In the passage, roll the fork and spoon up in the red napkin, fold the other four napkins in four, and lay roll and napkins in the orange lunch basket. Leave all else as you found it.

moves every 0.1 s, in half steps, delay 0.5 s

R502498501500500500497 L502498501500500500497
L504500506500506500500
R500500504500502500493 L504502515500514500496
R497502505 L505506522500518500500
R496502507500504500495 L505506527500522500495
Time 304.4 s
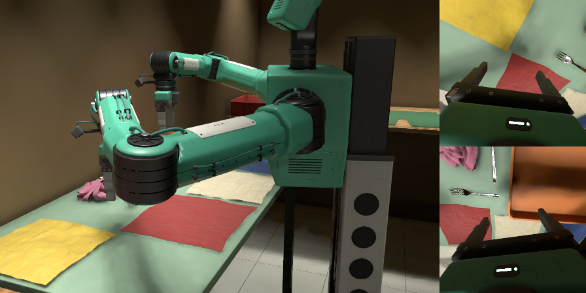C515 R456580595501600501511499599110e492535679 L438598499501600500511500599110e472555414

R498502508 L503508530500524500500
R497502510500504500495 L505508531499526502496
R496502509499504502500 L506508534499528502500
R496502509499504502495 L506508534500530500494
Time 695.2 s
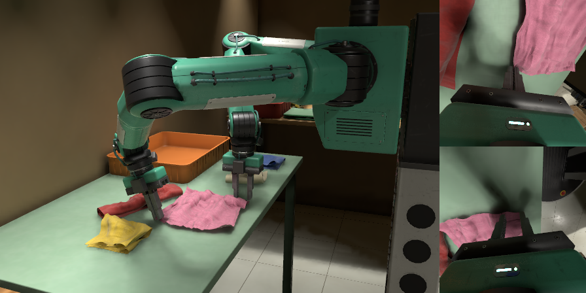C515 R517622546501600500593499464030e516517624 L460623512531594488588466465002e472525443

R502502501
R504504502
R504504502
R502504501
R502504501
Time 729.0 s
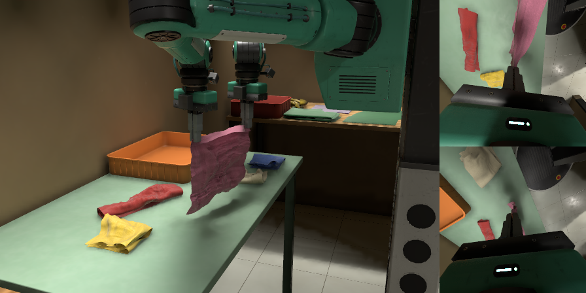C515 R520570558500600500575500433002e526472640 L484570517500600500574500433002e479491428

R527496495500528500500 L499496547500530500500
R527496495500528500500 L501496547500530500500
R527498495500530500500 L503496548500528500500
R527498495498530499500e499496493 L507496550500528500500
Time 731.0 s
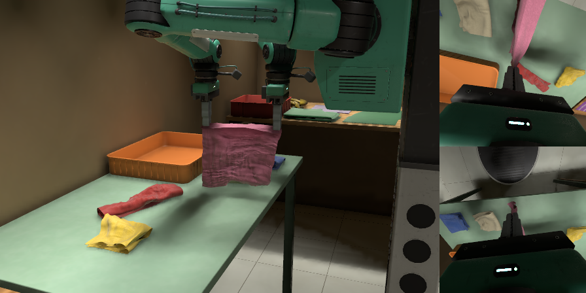C515 R541570551500600500471500404002e522471629 L490571566500600500471500404002e466490482

R485544450513500495500 L481544448515500496500
R484540452511500496500 L482542451511500496500
R485538453508500497500e486556451 L484538452508500497500
R485538450506500496500e486584464 L483538449508500497500e511520436
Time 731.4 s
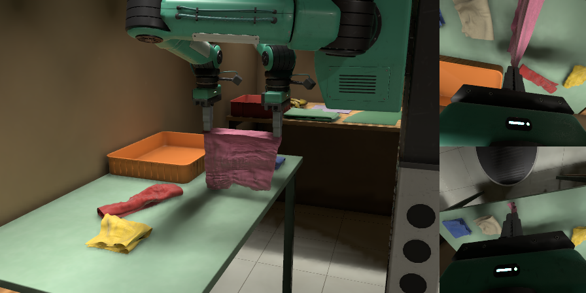C515 R541575547502600504463504407002e518474621 L491576567501600503464504407002e466494480

R482538446505500498500e490604471 L479538447505500498500
R483536445505500498500e497604470 L477536446505500498500
R484536447505500498500e503604470 L480536446505500498500
R485534450504500500500e509600473 L483534449504500500500
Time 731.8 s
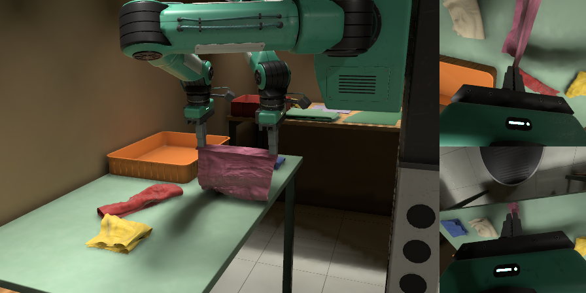C515 R537585536506599514464515408002e513483605 L486585556505599514464515408002e467501463

R486530455503500499500e514594476 L484528456504500500500
R489524463503500499500e515578478 L486524464
R491518473e515564483 L489520472503500499500
R496510485e510538489 L495510487
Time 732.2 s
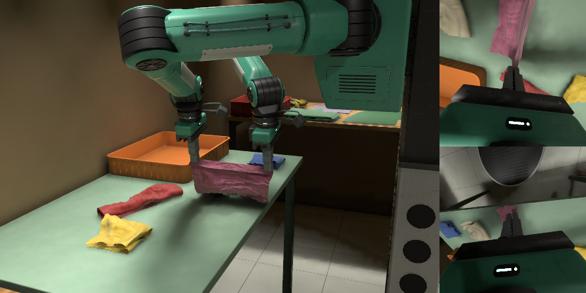C515 R532594525508598519464521409002e511502597 L482594545507598519464520409002e470505449

hold
hold
hold
hold
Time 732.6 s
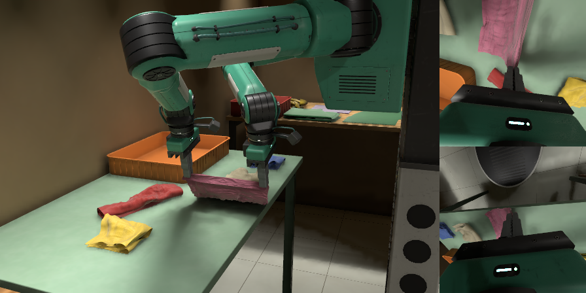C515 R528600515509597522465524410002e513521591 L478601534509597522465523409002e473508439

R508498497 L507496499
R515496492 L512494493499500502500
R519496489497500501500 L516494490
R519496489 L516494490496500503500
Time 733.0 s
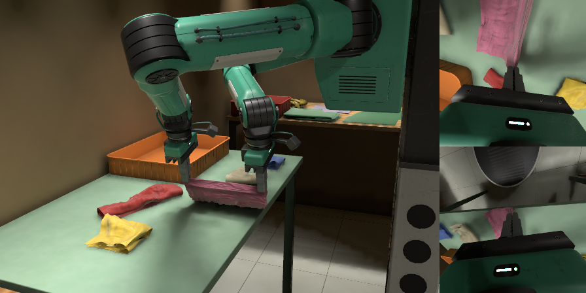C515 R528602513509597523465524410002e514526589 L477602532509597522465524410002e474509437

R518496491497500501500 L516494490
R515496492495500502500 L512494493496498503500
R510494498492500503500 L509494500492498503500
R507492508487500505500 L506492510487500505500
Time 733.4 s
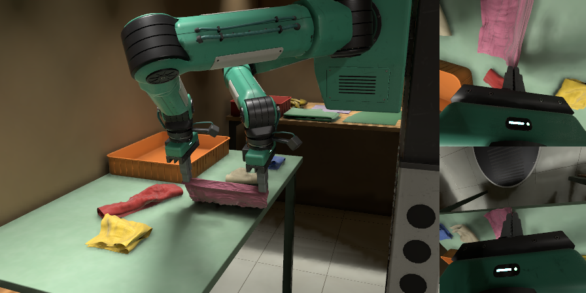C515 R529602512509597522465524410002e515526589 L478602532509597522464524410002e475508436

R506492523478500509500 L506490523478500509500
R509490531471500510500 L508490533471500513500
R511492537468500511500 L510490538469500514500
R509496536468500511500 L511494537467500513500
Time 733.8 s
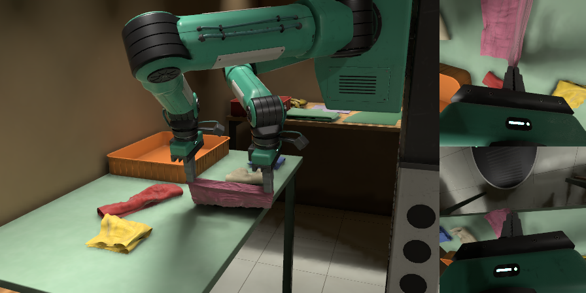C515 R531601510508598521465522409002e515526587 L481601529508598520464522409002e475508435

R511504537468500511500 L511504537467500513500
R510512538470500512500 L510512538469500514500
R509516536472500511500 L511516537471500513500
R508516529478500509500 L509514531477500511500e500508596
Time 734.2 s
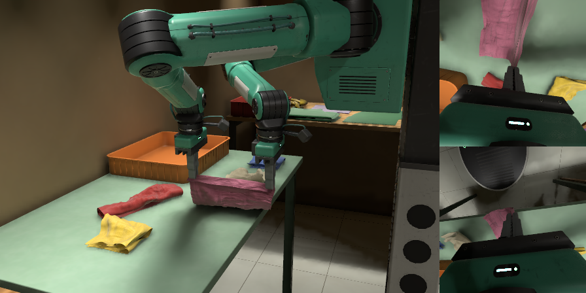C515 R532600512503600508464509407002e515526599 L482600532503600509464509407002e470506447

R507510517487500505500 L507508517486500506500e501504556
R504502504495500502500 Le501500521
L501498498
hold
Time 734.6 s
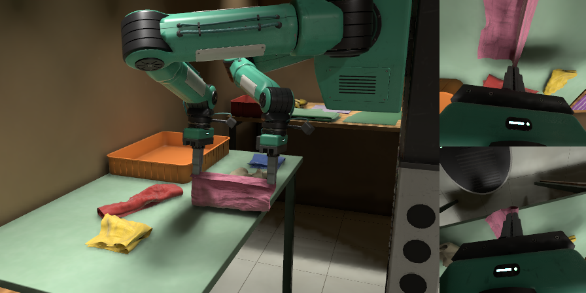C515 R535601521493598482464481409002e519530619 L484601540493598482464481409002e466506470

hold
hold
R503508508492500503500 L503508508494500504500
R503518513486500506500 L503518513486500506500
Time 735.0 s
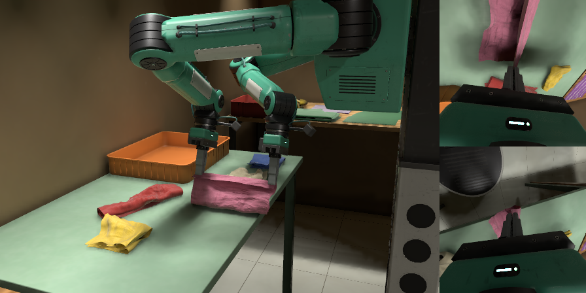C515 R536603525489595471466469412002e524533629 L485603545488595471466468412002e466507483

R504526520480500508500e537526556 L505526518479500507500
R503528521478500509500e545528562 L504528520479500507500
R502528519478500509500e552534561 L503528517478500509500
R502530514478500509500e553534555 L502530514478500509500
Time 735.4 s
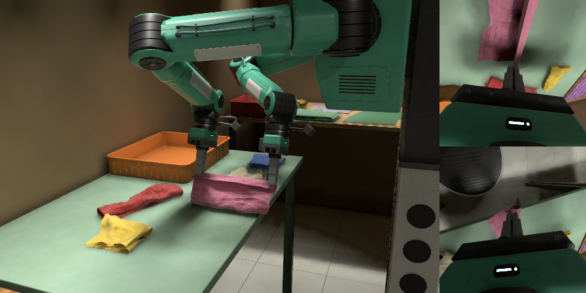C515 R536603525489595471465469411002e524533629 L485603545488595471466469411002e466507483

R501534512479500507500e557536548 L501532512480500508500
R500534509480500508500e566548546 L500534509480500508500
R498532508483500507500e572552540 L499530506483500507500
R499526506486500506500e567548531 L501526507487500505500
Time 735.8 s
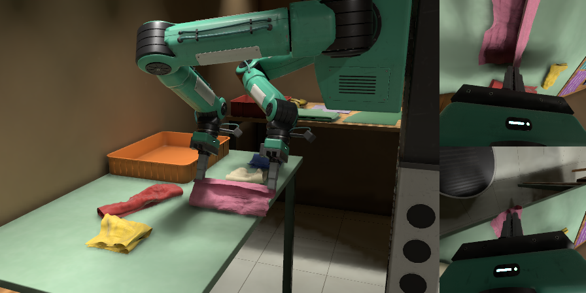C515 R536608528484590459467456416002e531539639 L485608548484590459467456416002e468511496

R500514504e540526518 L499512502494500504500
L501504498
hold
hold
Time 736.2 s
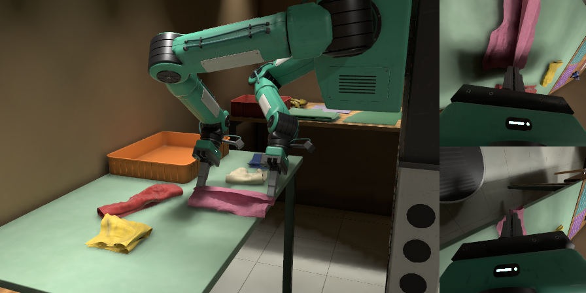C515 R536614531480582447470443423002e544548650 L485615550479582447470443424002e473517509

hold
hold
R500498496
L501498498
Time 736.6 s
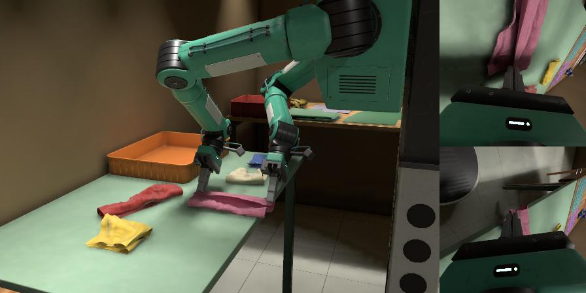C515 R536619532477577440472436428002e553555654 L485619552477577440472436429002e475521514

R500498496
hold
L501498498
hold
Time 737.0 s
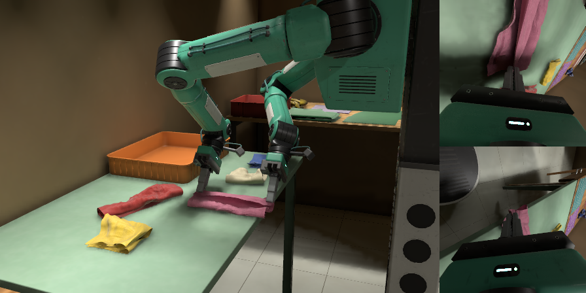C515 R535619532477577441472436428002e553555654 L485619552477577440472436428002e475521514

hold
hold
hold
hold
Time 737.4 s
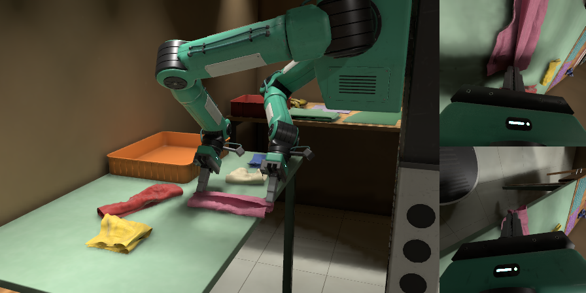C515 R535619532477577441472436428002e553555653 L485619551477577440472436428002e475521514

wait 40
R503502499497500501500 L503502499498500499500
R502506501e519512507 L503504499497500501500
R501508503497500501500e525516508 L504506500
R501510503497500501500e526516506 L504506500499500502500
R501508503e521514506 L503506499497500501500
R502506501e518514504 L503506499
Re510508503
R501500498
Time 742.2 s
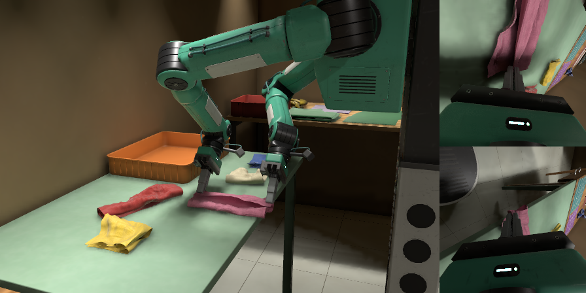C515 R535620532477576440472435429002e555556654 L485620551477576440472435429002e476522514

hold
hold
hold
R500498496499500502510 L500496496500500500510
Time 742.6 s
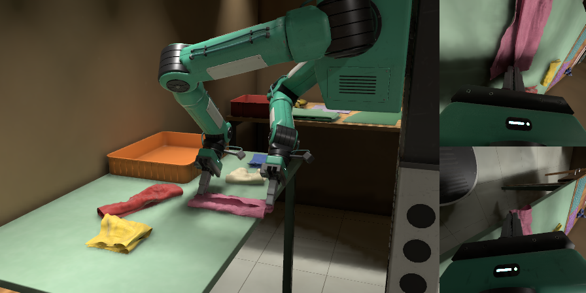C515 R535621533476575439473434430002e560560655 L485622552476575439473434430002e477523516

R499496493499500502518 L499494493500500500518
R500494491 L498494490
R498492490500500500508 L498494490500500500508
R498492490 L498492490
R499492493 L499490493
R502492501 L502492501
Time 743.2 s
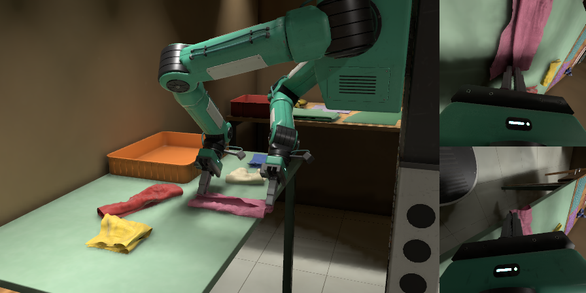C515 R535622532476575439473434430010e561560655 L485622551476575439472434430012e476523515

R505490509e496486512 L506492510
R510490525e506480523 L513490524
R517492537e518476536 L515490537
R519494538e524480537 L516492539
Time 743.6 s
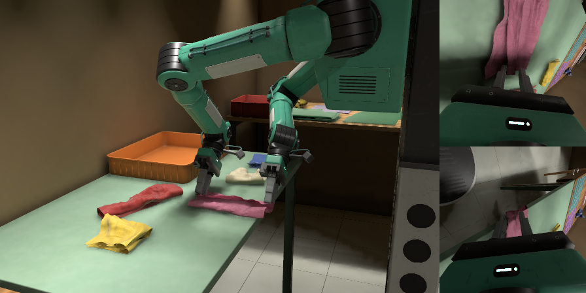C515 R534620531476575438473434430028e560561654 L485621550476575439472434430028e476522514

R515494532e530490530 L514492534
R509496518e520496519 L509494518
Re507498508
hold
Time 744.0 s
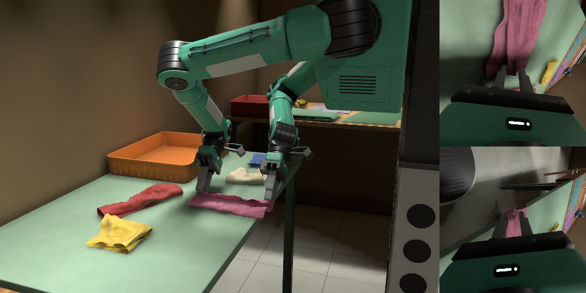C515 R535619533476575439473434430028e560559656 L486619552476575438472434430028e476522516

hold
hold
hold
R496490496509500495496 L503492495511500496496
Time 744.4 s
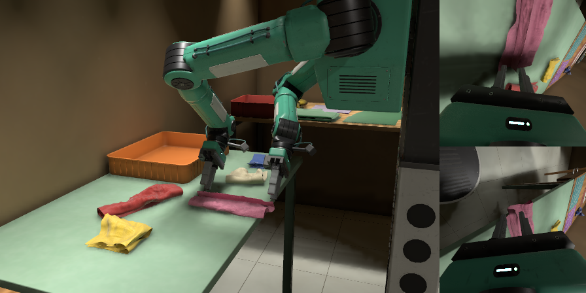C515 R538617540476575438473434430028e566556662 L488618559476575438472434430028e479522521

R487482494521500490500 L504482491521500493500
R483476489528500489496 L503478484527500491496
R483478489532500489500e418468453 L504480482529500490500
R482486491533500487496e417466446 L505486480532500489496
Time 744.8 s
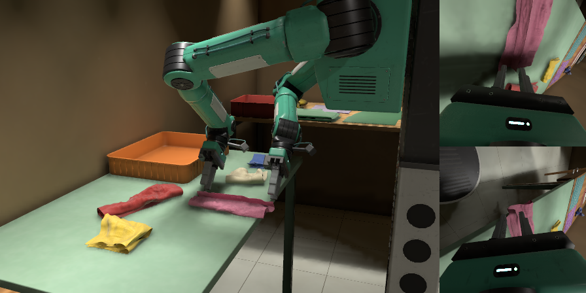C515 R538618540476575438473434430028e566556662 L488618559476575438472434430028e479522521

R478494489530500488500e423470440 L506494479530500488500
R475504483530500488496e429478431 L505504471530500488496
R469508480532500489500e434480425 L505510467530500488500
R469510480530500488497e443482425 L507512463530500488497
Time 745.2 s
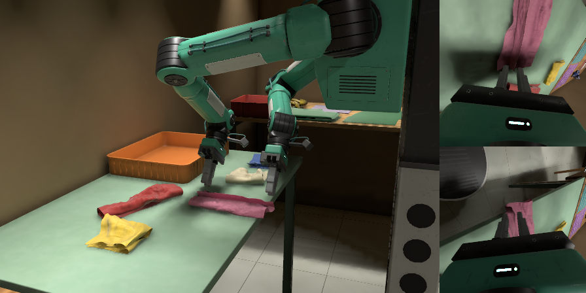C515 R536615539480583448470444423020e557553658 L489615558480583448470445422020e474519513

R473514482528500489500e454486430 L507514468528500489500
R484516492524500492497e468490444 L507516481524500492497
R494516499521500493500 L505518494520500492500
R500520504519500494500 L504520500517500493500
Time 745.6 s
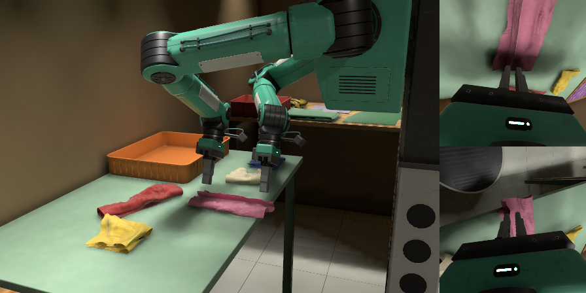C515 R531614537488594469466467412012e540548645 L490614553487594469466467412012e469516495

R502522505514500494500 L504522502516500495500
R503522504511500496500 L504522502513500495500
R503518504510500498500 L504518502511500496500
R502510501 L504510502
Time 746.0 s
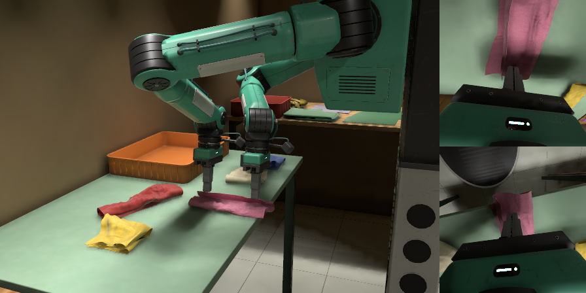C515 R525617534496599489464489407000e530545630 L491617547495599489464488407000e467517477

R502502501
L502498501
hold
hold
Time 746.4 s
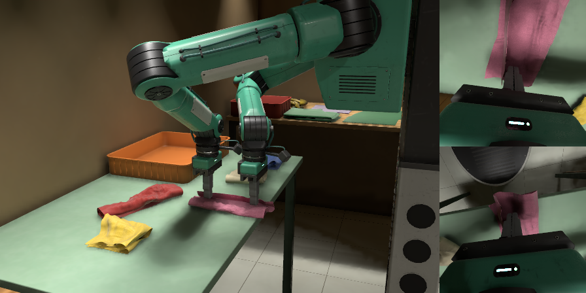C515 R524622535501600501464501407000e527545624 L491622547500600501464501407000e468521469

hold
hold
R502500501 L502500501
L502502501
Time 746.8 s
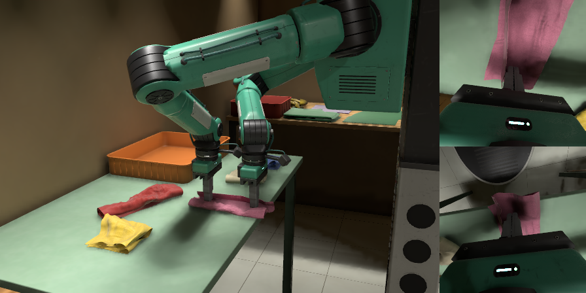C515 R524623535501600503464504407000e527546622 L492623547501600504464504407000e469522468

R502502501
R502502501 L503502499
R502502501
R504502502500500500508 L504502502500500500508
R505502507 L505502507
R506502510500500500508 L506502510500500500513
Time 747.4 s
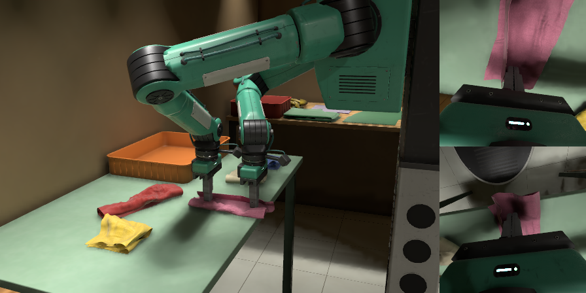C515 R524623535501600503464503407000e527546622 L491623547501600504464504407000e469523468

R505502512 L505500512
R506502510500500500507 L505500512500500500507
R506502510 L506502510
R506502510500500500508 L506502510500500500507
